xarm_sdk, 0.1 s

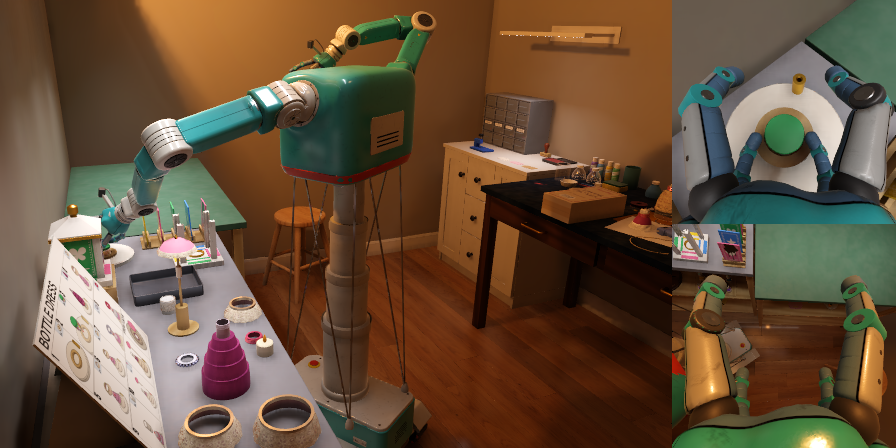R 310 -188 464, 49 48 -73, 35 -87 -34, 126, tips 0 -73 123, 72 0 123, 0 72 123, -72 0 123. L 522 545 77, 79 20 -58, 57 -60 57, 90, tips 0 58 123, 56 0 124, 0 -46 124, -44 0 124. Base. Camera -896 1397 664, 53 -78 -34, -83 -56 1
right.set_servo_cartesian([310.2, -187.9, 464.2, -155.2, -36.3, 6.5])
right.set_gripper_position(850)
right.move_thumb(0.0, -72.5, 123.2)
right.move_index(72.4, 0.0, 123.3)
right.move_middle(0.0, 72.4, 123.3)
right.move_ring(-72.4, 0.0, 123.3)
left.set_servo_cartesian([521.6, 544.7, 77.3, 135.6, -35.9, 73.6])
left.set_gripper_position(607)
left.move_thumb(0.0, 57.5, 123.5)
left.move_index(56.3, 0.0, 123.8)
left.move_middle(0.0, -45.9, 123.6)
left.move_ring(-44.2, 0.0, 123.7)
base.move(0.0, 0.0, 0.0)

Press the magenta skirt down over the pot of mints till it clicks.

right.set_servo_cartesian([309.8, -188.1, 464.3, -155.2, -36.3, 6.5])
left.set_servo_cartesian([490.1, 542.7, 111.0, 135.2, -36.0, 74.3])
left.set_gripper_position(670)
left.move_thumb(0.0, 56.5, 123.5)
left.move_index(57.3, 0.0, 123.8)
left.move_middle(0.0, -55.9, 123.6)
left.move_ring(-56.2, 0.0, 123.7)
